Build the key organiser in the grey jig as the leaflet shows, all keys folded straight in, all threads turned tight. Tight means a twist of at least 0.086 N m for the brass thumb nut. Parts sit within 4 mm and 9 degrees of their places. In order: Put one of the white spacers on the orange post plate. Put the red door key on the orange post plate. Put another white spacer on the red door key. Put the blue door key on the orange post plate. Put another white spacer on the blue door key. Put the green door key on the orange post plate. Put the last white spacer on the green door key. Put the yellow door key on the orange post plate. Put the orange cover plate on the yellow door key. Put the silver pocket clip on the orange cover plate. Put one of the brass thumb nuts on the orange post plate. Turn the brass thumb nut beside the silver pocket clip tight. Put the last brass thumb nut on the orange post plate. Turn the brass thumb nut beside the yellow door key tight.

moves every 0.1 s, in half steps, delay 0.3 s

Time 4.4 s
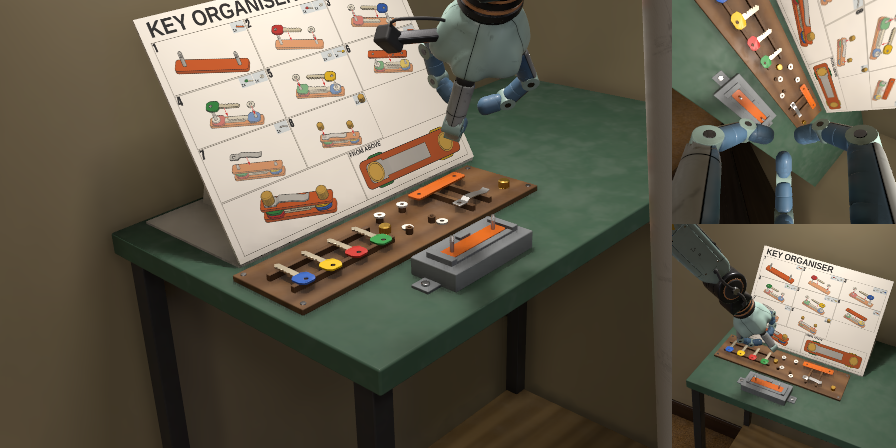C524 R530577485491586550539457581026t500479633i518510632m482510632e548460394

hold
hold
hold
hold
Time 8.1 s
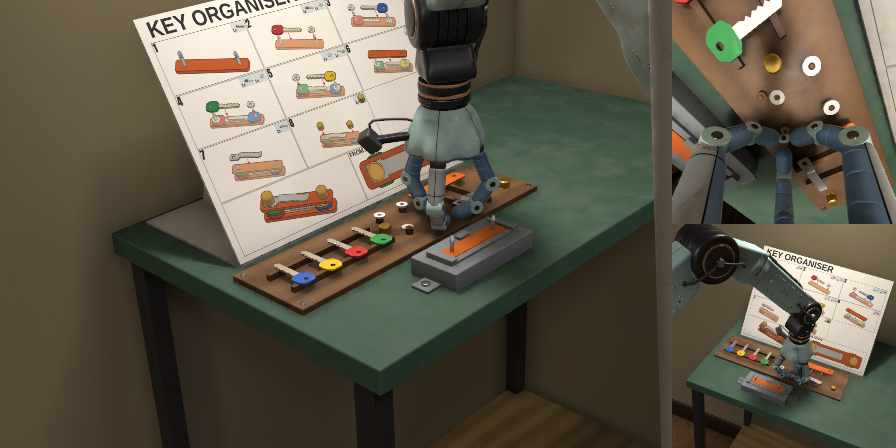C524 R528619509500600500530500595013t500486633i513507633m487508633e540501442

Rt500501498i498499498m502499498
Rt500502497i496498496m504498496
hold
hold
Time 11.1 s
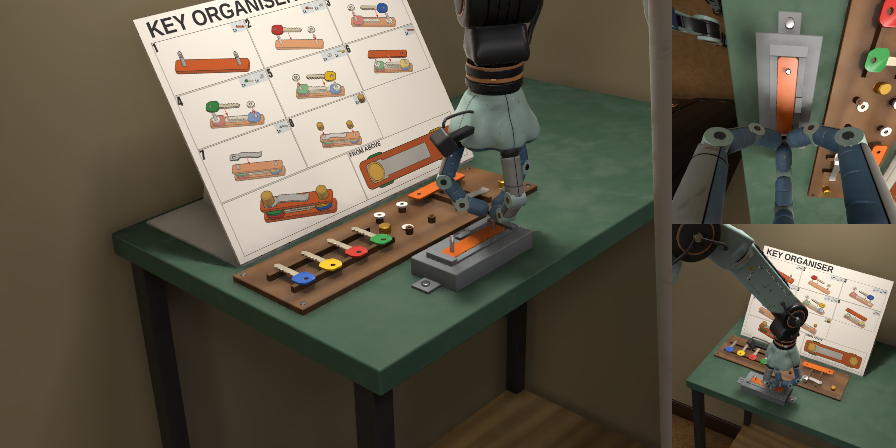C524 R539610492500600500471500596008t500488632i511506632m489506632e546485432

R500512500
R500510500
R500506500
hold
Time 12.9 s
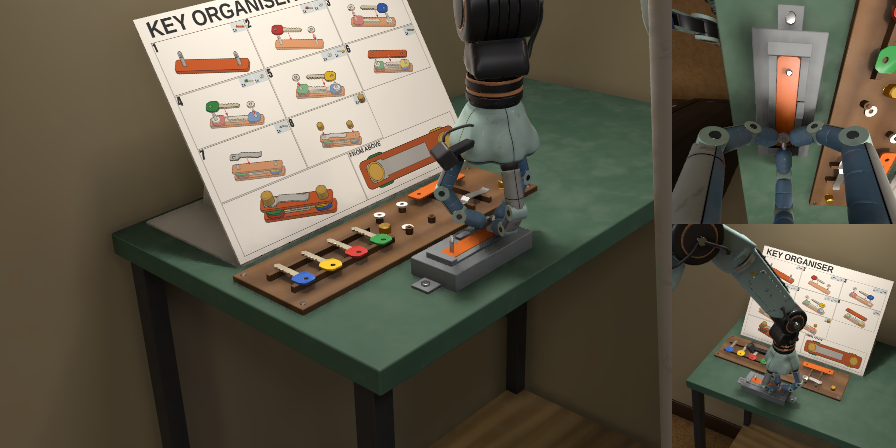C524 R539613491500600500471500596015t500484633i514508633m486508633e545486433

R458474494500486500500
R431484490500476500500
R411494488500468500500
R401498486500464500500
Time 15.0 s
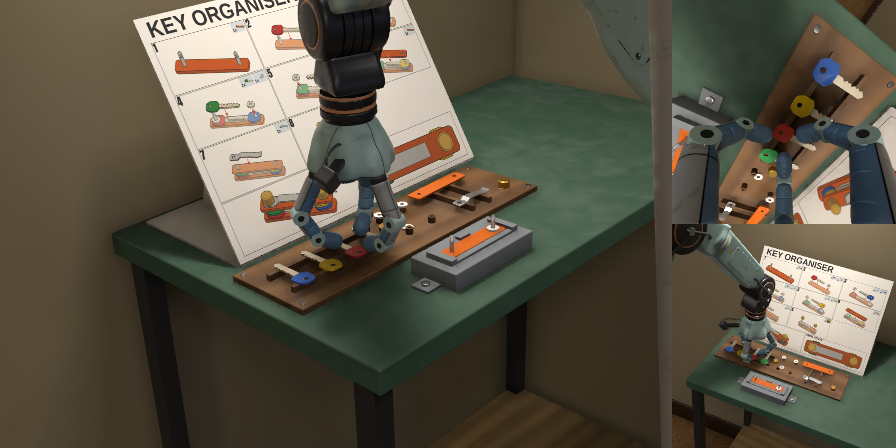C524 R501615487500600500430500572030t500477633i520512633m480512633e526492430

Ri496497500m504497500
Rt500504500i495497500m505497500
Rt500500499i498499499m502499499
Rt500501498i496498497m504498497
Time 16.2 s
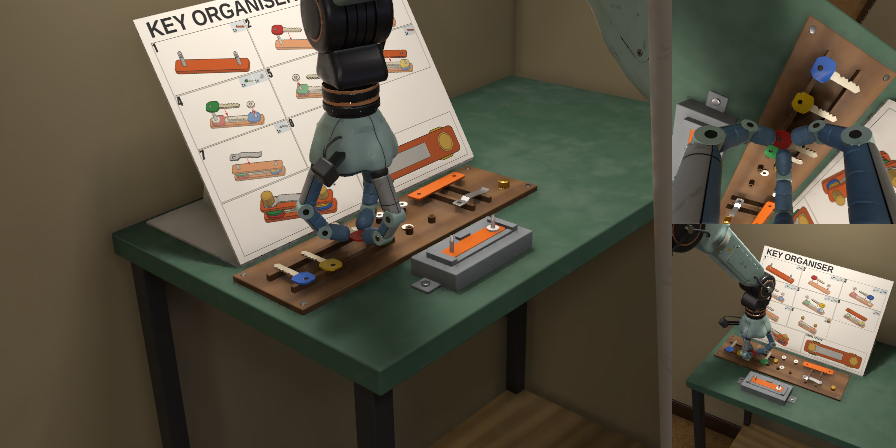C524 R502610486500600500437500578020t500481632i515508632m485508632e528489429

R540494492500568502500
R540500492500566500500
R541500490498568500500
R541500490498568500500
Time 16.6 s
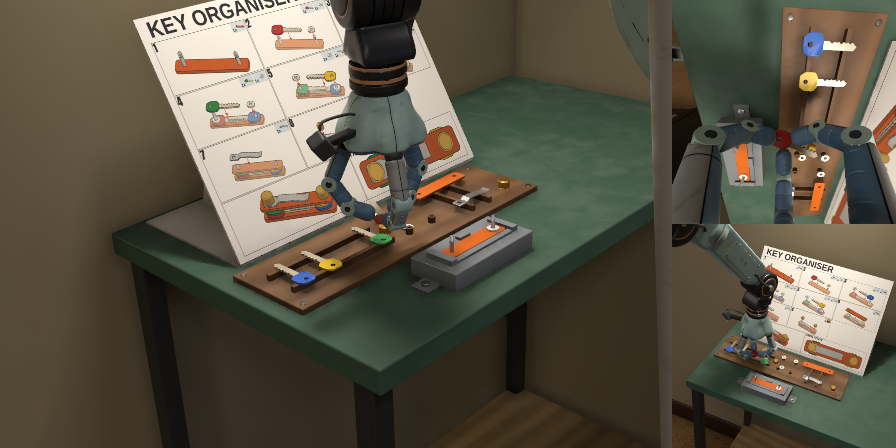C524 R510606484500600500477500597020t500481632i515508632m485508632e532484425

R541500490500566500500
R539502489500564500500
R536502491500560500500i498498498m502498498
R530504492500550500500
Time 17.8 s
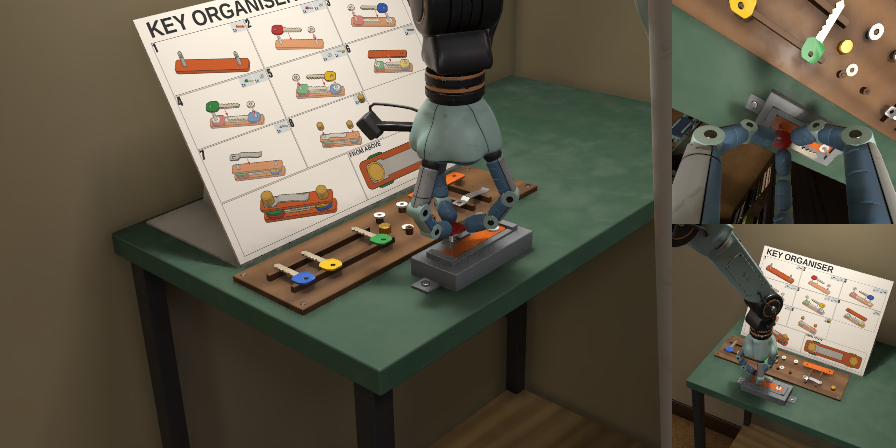C524 R527608480500600500572500570020t500481632i515508632m484508632e540479424

R500510502
R500510502
R500510500
R500510500
R500510500
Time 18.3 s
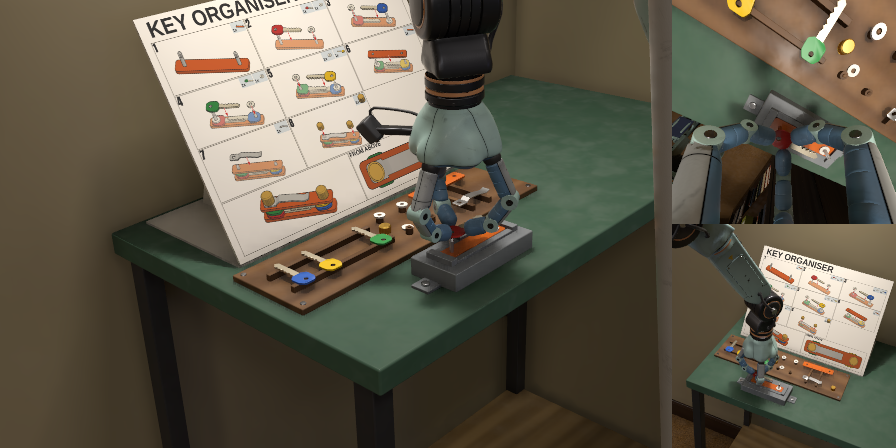C524 R527609480500600500571500570020t500481632i515508632m484508632e540480425

R500508500
R500510500
R500510500
R500508500
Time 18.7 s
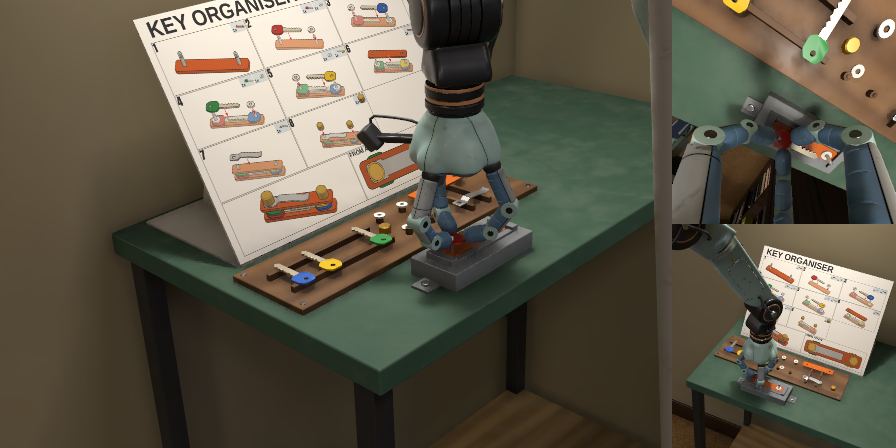C524 R527611480500600500571500570020t500481632i515508632m484508632e540481426

Rt500503499i499498499
hold
hold
Rt500501499i499499499m501499499
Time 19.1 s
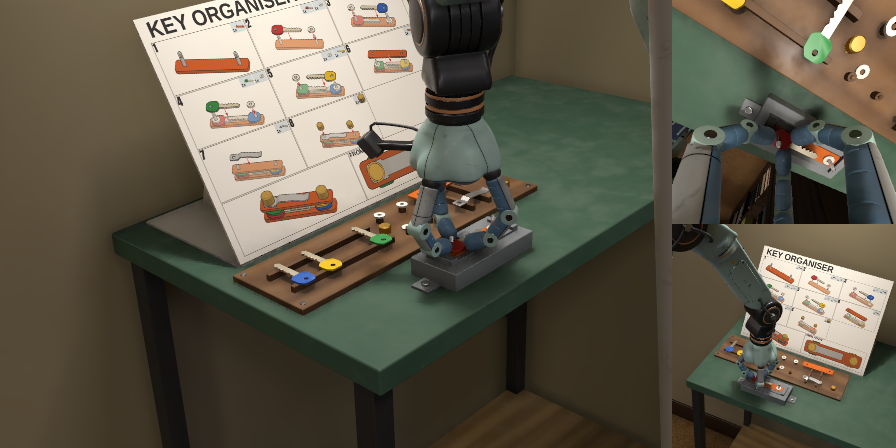C524 R527613480500600500571500570020t500481632i515508632m484508632e539482427

Rt500499500i499500500m500500501
Rt500497500i502501500m498501500
Rt500496500i503502500m497502500
Ri503503500m497502500
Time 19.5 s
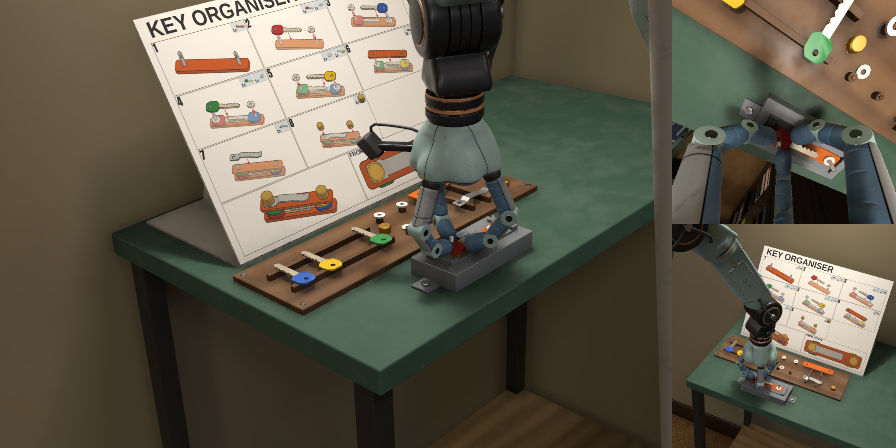C524 R527613480500600500571500570020t500481632i516508632m485508632e539482427

Rt500499500i502502500m497502500
hold
hold
R500492500i501501500
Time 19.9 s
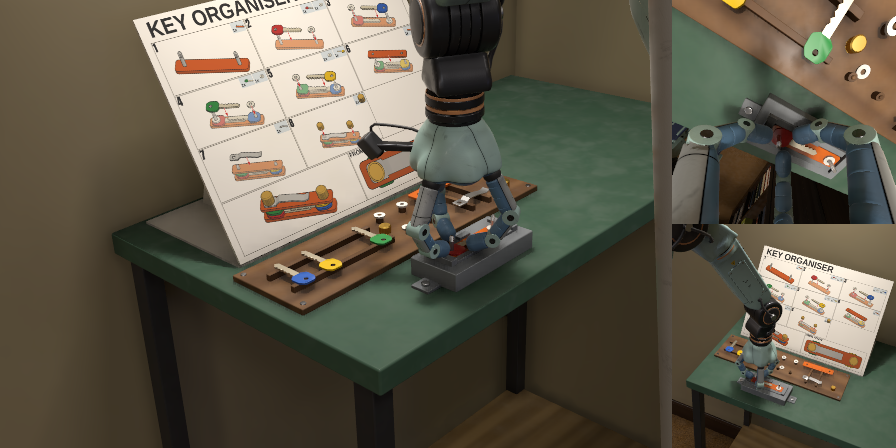C524 R527613480500600500571500570027t500477632i518510632m482510632e539482427

R500480500
R497472504500498500500t500506500i496498500m504498500
R491468513500496500500t500505500
R480472529500492500500t500505500
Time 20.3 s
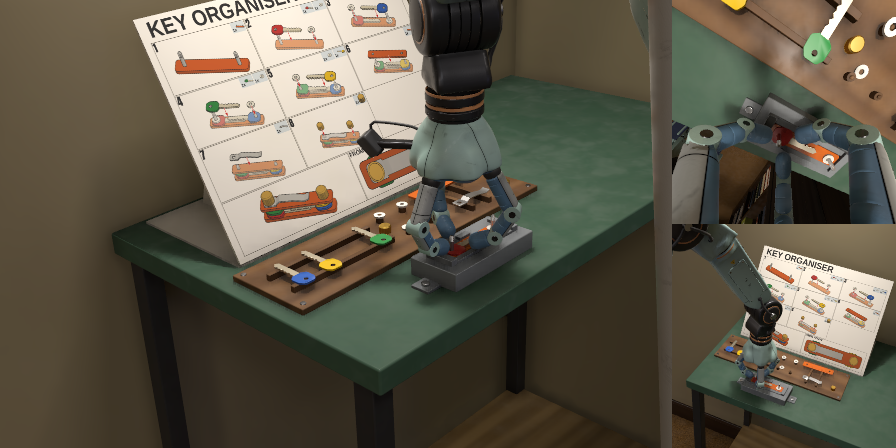C524 R527611480500600500571500570029t500478632i519511632m480511632e540481426

R465482550500488500500t500500499i499500500m501500500
R454492568500482500500t500501499i497499499m503499499
R448498575500478500500t500499500i499500500m501500500
R450502576500480500500t500501499i497498498m503498498
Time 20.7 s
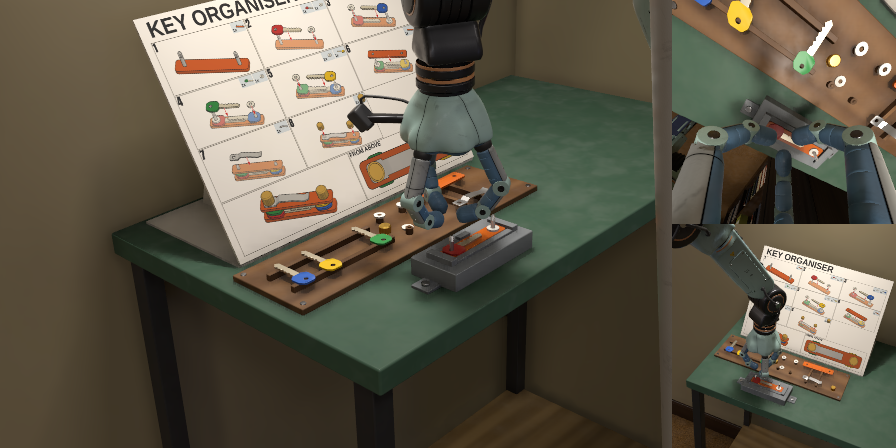C524 R524606485500600500568500573019t500483632i516509632m484509632e539480425

R451504574502480500500t500499501i501500501m499500501
R457512561502484500500t500501500i498499500m502499500
R469524545502488500500t500502499i498499499m502499499
R483528525502492500500t500500501i501500501m500501501
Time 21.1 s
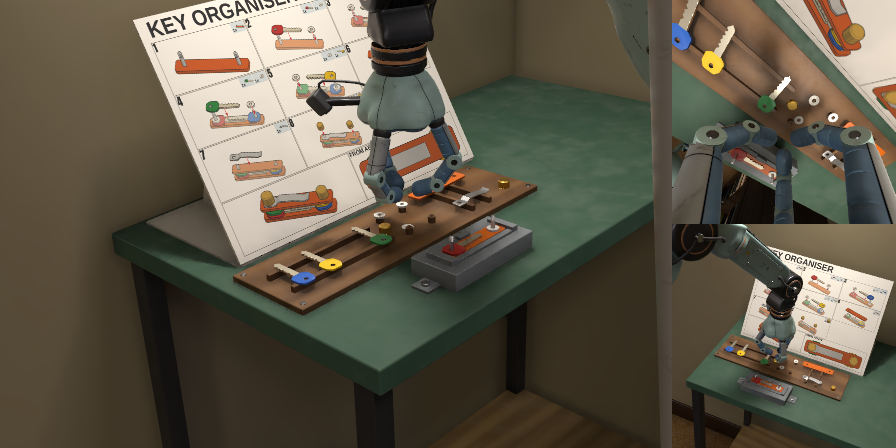C524 R512606503500600499555500584017t500483631i514508631m486508631e534493435

R494522511t500500501i501501501m499501501
R500512502
R500506500
hold
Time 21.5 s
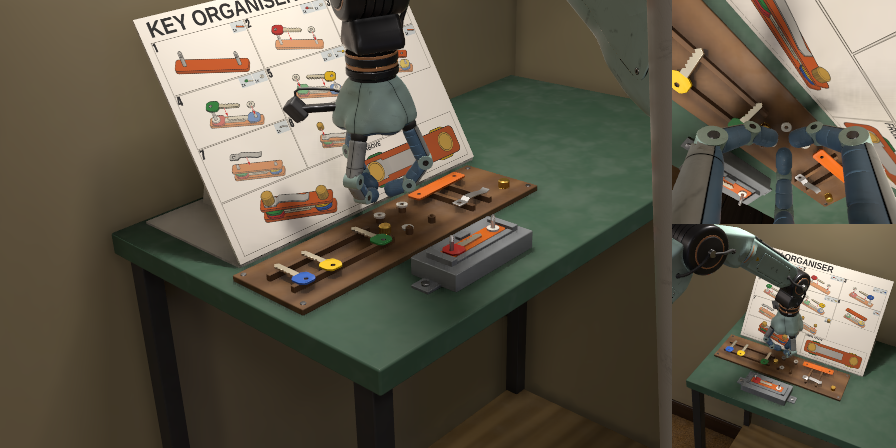C524 R508610509500600500549500587015t500484632i513508632m487508632e531501439

hold
hold
R502508502
R504516503
R502522502
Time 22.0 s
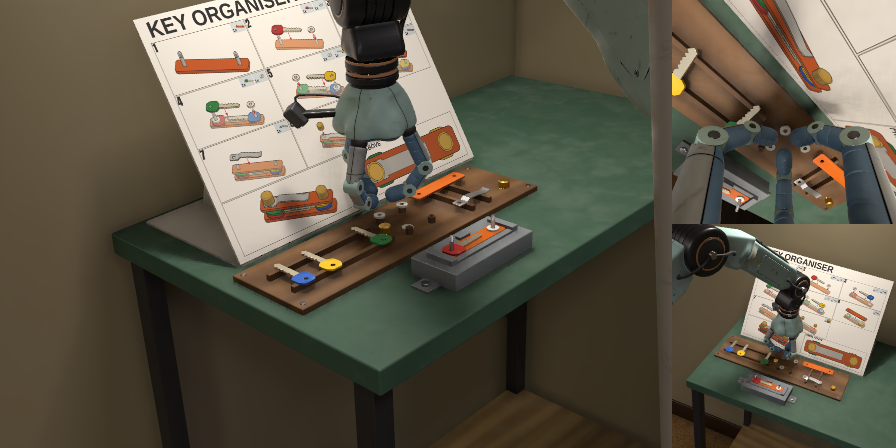C524 R508612509500600500549500587017t500484632i514508632m486508632e531502440

R500522500
R500518500
R500510500t500505500i496497500m504497500
R500504500
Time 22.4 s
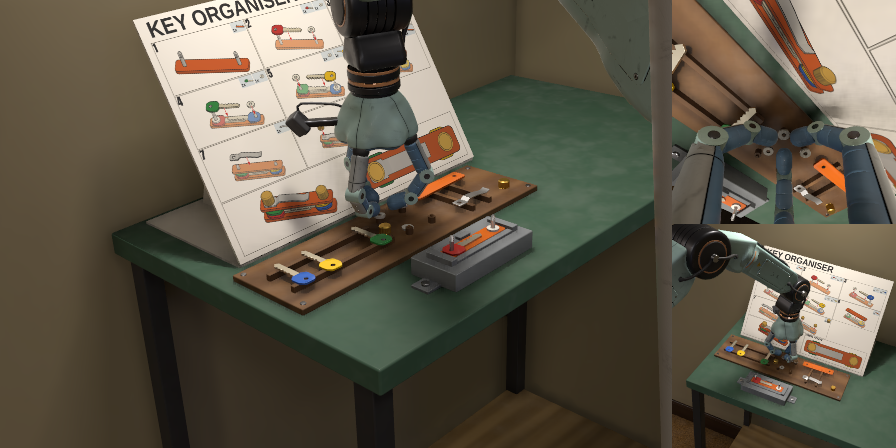C524 R508616510500600500549500587017t500484632i514508632m486508632e531504441

Rt500505500i496497500m504497500
Rt500504500i496497500m504498500
Rt500500499i498499499m502499499
R500502500t500502498i496498497m504498497
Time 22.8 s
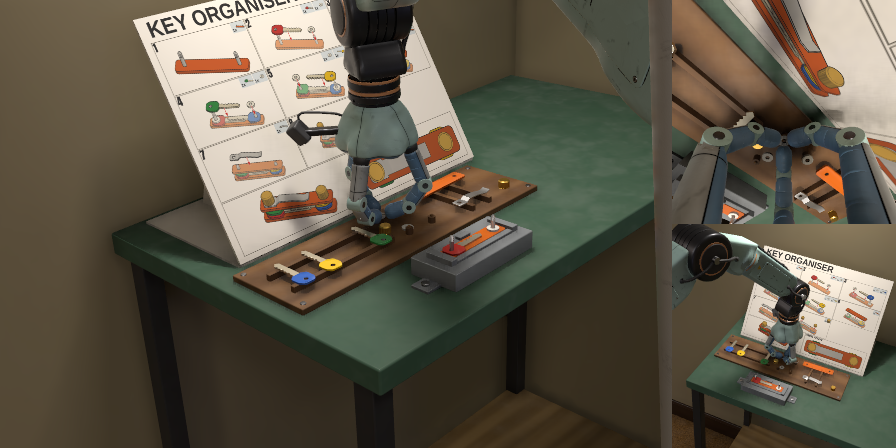C524 R508617510500600500549500587009t500488633i511506633m489506633e531505441

R500500500
R500486500
R503468496500498500500
R512454482500490500500
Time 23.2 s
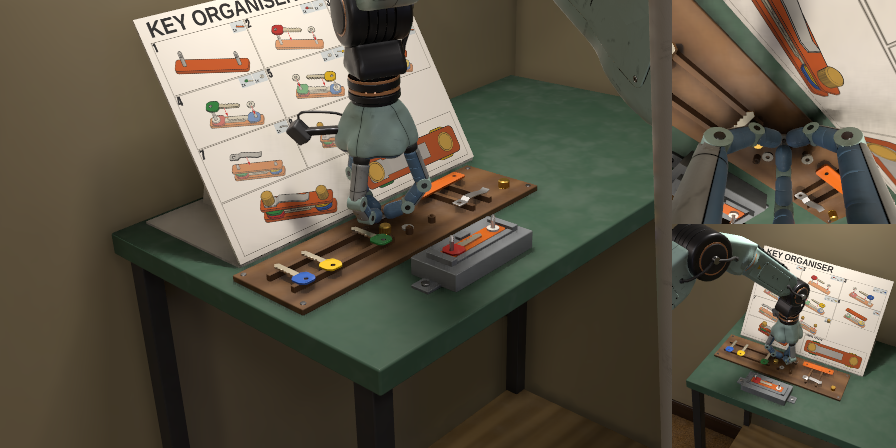C524 R508617510500600500549500587008t500488633i510506633m489506633e531505441

R522450464498480500500
R536464440498466500500
R549486420500456500500
R552496413500452500500
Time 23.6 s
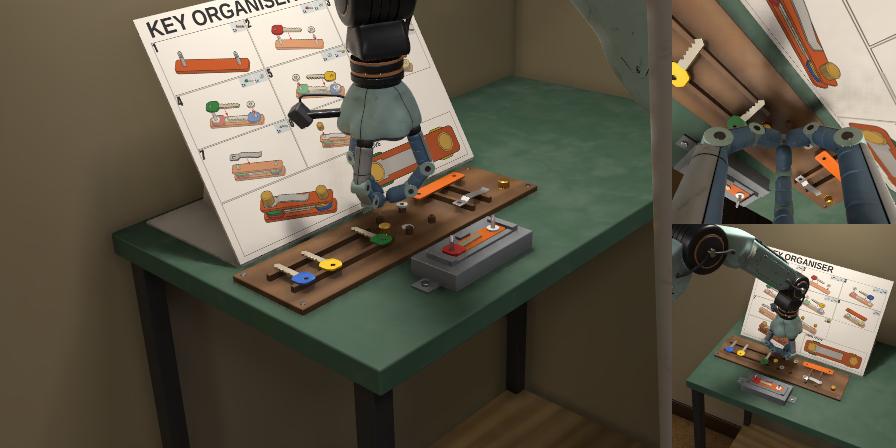C524 R510610507500600500545500589008t500488633i510506633m489506633e532500439

R550498414498452498500
R543502429498458498500
R534506444498468498500
R522510464498480500500
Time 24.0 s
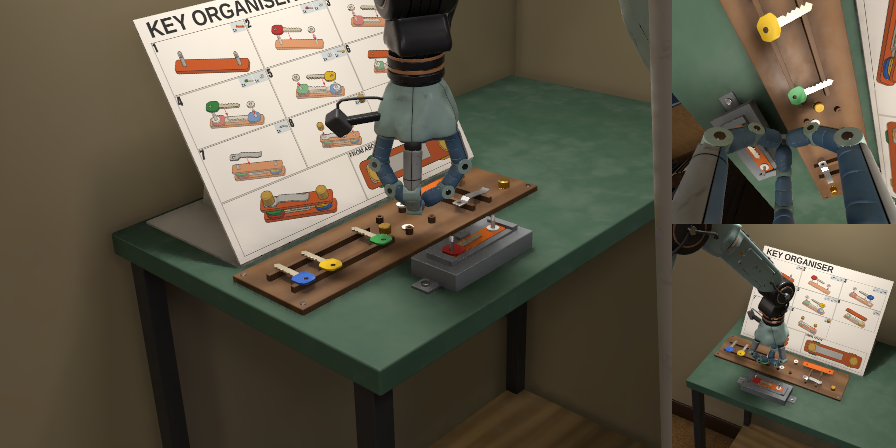C524 R521606488500600501509499600008t500488633i510506633m489506633e538483427

R510510482498490500500
R503508495
R500504498
hold
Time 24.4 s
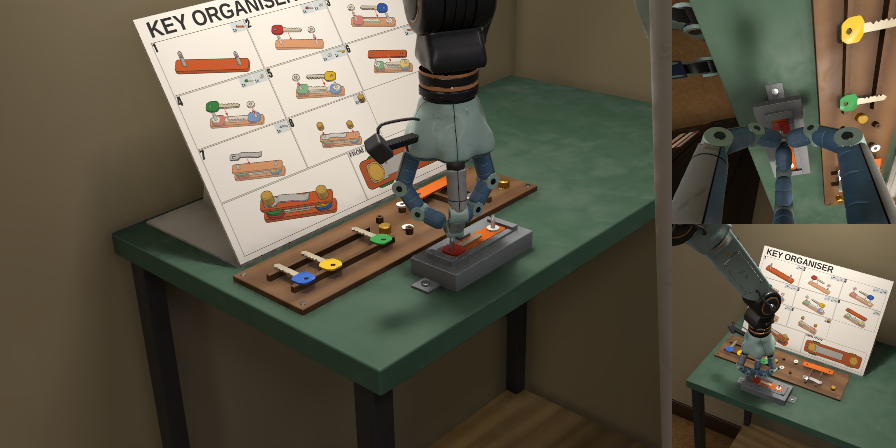C524 R526608479500600500493500600008t500488633i510506633m489506633e540479424

hold
R500502500
R502506500
R502508500
R500510500
R500510500
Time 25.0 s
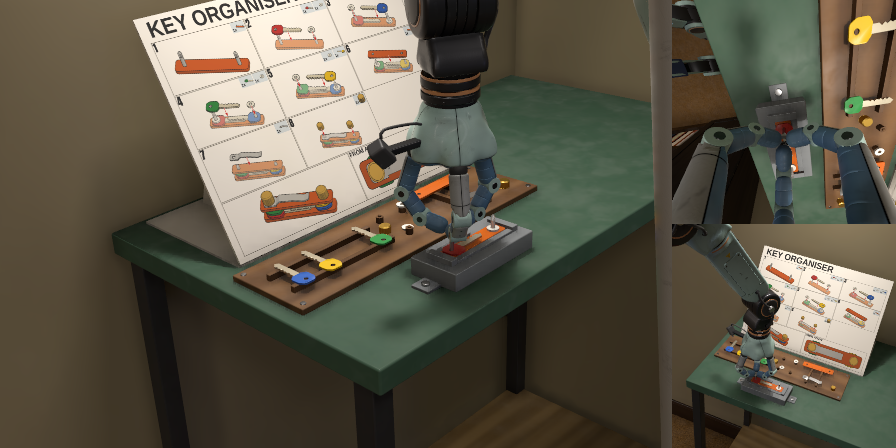C524 R526608479500600500492500600008t500488633i510506633m489506633e539479424

R500510500
R500508500
R500510500
R500510500
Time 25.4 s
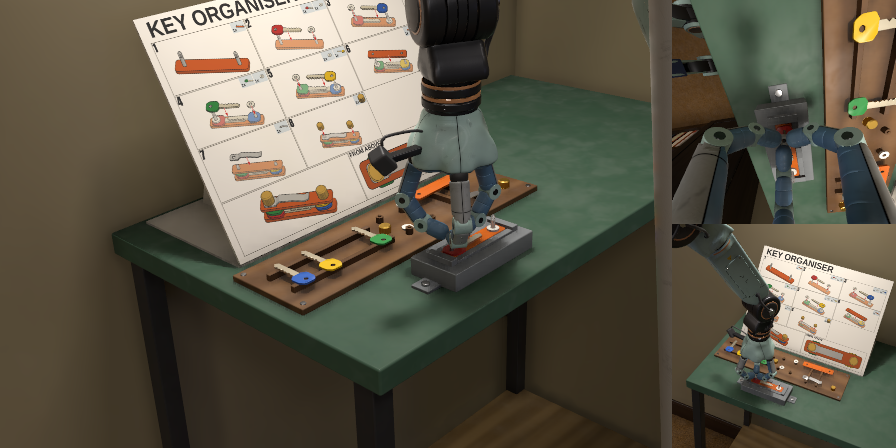C524 R527611479500600500492500600008t500488633i510506633m489506633e539481425

R500510500
R500508500
hold
hold
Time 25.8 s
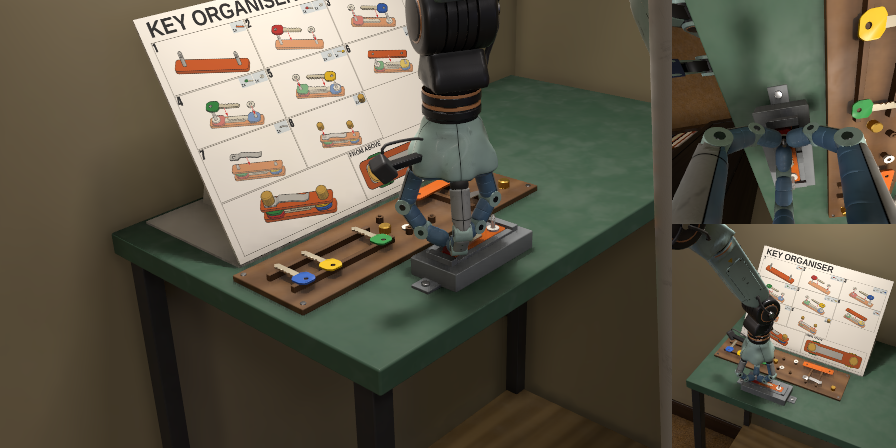C524 R527613479500600500492500600008t500488633i510506633m489506633e539482427

hold
Rt500501499i498499498m501499499
Rt500501500i499500500m501500500
Rt500498500i502501500m498501500
Rt500496500i504502500m497502500
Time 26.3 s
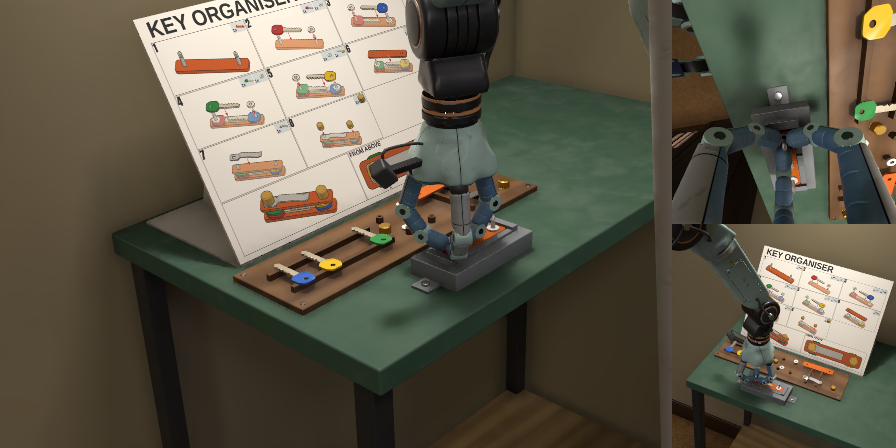C524 R527613479500600500492500600008t500488633i510506633m489506633e539482427

hold
hold
hold
hold
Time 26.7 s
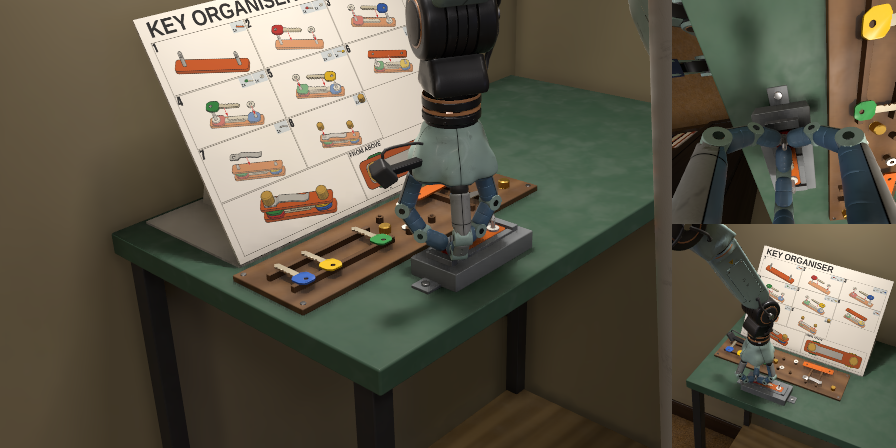C524 R527613479500600500492500600013t500485633i512507633m487507633e539482427

R500492500
R500478500
R492468498500496500500t500492500i506504500m493504500
R478466496500488500500
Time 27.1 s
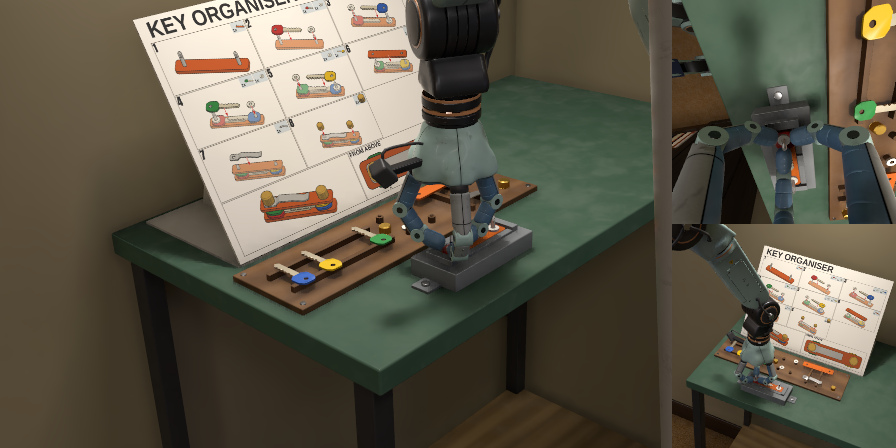C524 R527613479500600500492500600016t500484633i514508633m486508633e539482426

R454474493500478500500t500494500
R427484487500466500500
R407494484500456500500
R398498482500450500500
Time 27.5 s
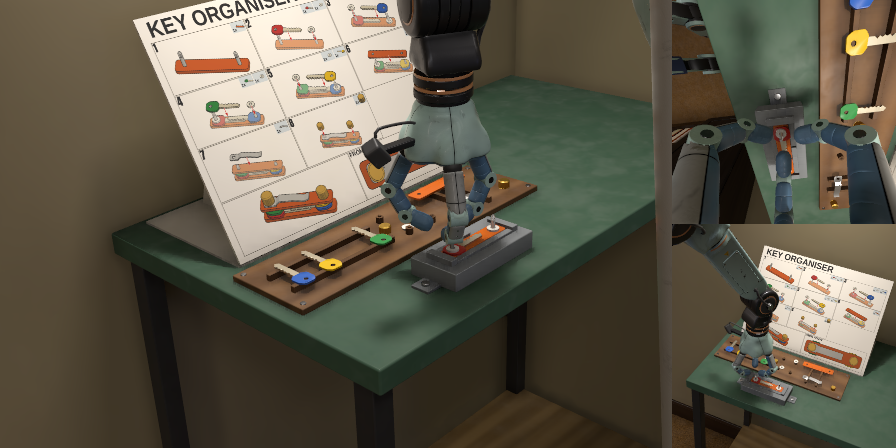C524 R523607478500600500486500599028t500477633i519511633m481511633e539479423

R397500484500450500500
R404502483500452500500
R415512485500458500500
R437522489500470502500
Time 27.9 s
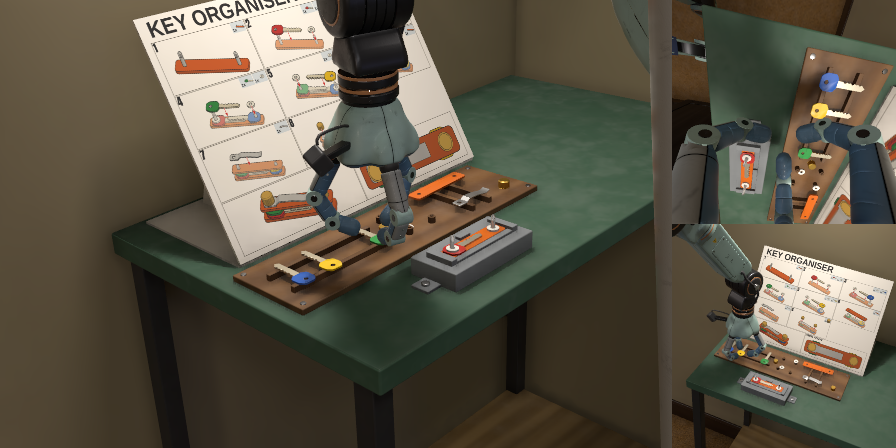C524 R503605475500600500454500589031t500476633i520512633m479512633e531480421

R459528492500480502500
R482524496
R496516499
hold
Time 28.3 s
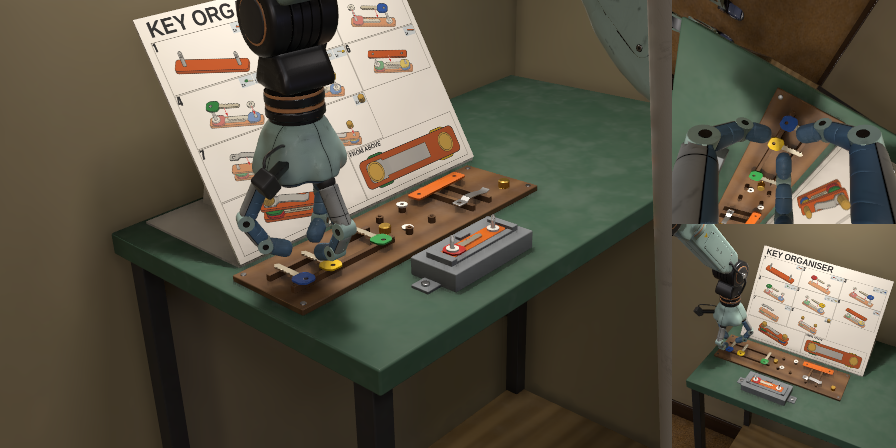C524 R486610472500600500431500572031t500476633i520512633m479512633e521485421

hold
R500500500
hold
R502504502500494500500t500501500i499500500m501500500
R503512507500486500500
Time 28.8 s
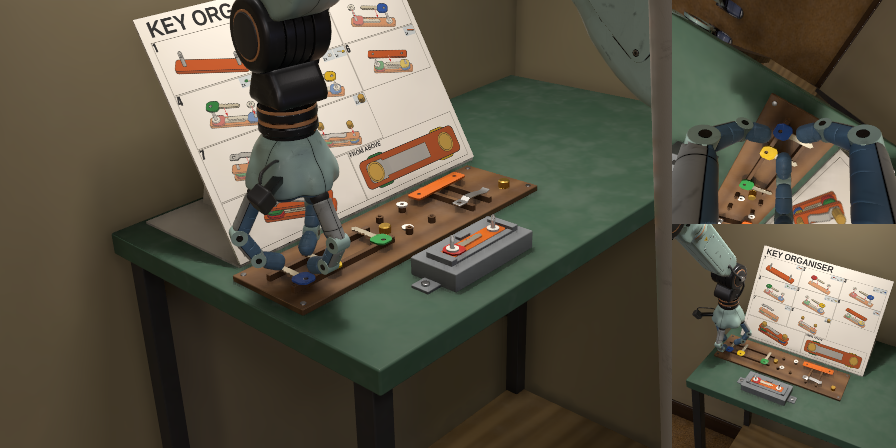C524 R486612472500600500430500572031t500476633i520512633m479512633e520486421

R503520507500486500500
R502522502500492500500
R500520500
R500514500
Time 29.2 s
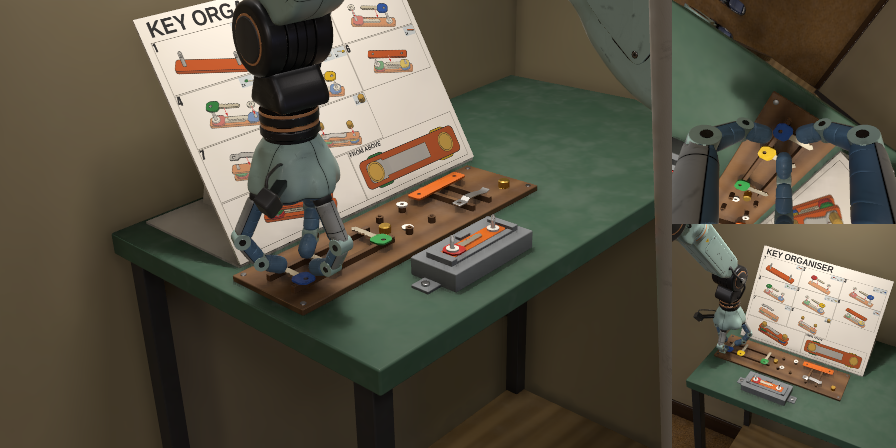C524 R486614473500600500425500566030t500477633i519512633m480512633e520488423

R500508500t500505500i496497500m504497500
hold
Ri496497500m505497500
Rt500504500i495497500m505497500
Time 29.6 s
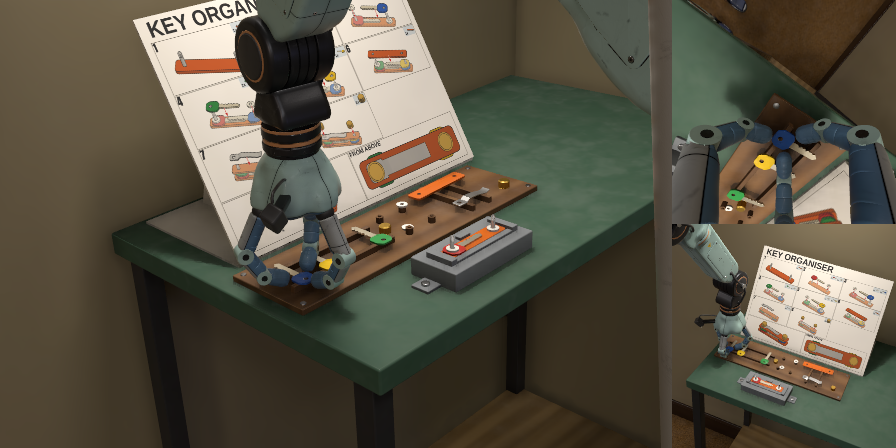C524 R486617473500600500424500565029t500477633i519512633m480511633e519490424

Rt500500499i498499498m502499498
Rt500501498i496498497m504498497
R500494500m503498497
R502478500i498499498
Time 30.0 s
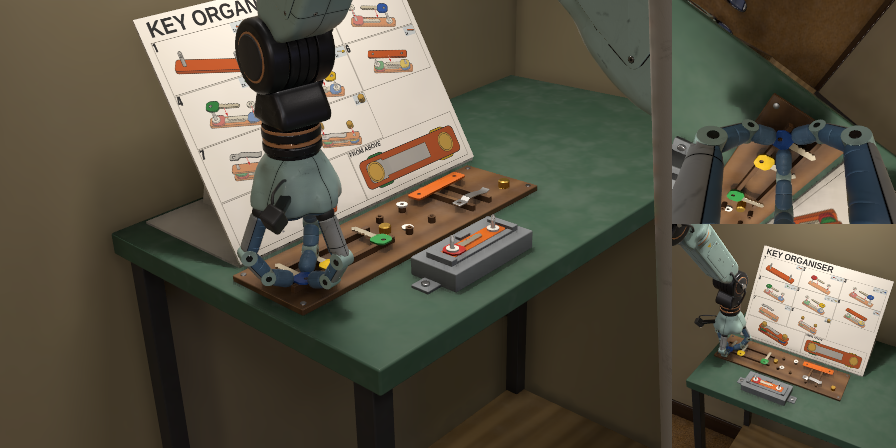C524 R486617473500600500424500565020t500482633i516509634m484509634e519490424

R510462502500492500500
R525450507500480500500i498499499
R544454515500464498500
R561474522500448498500
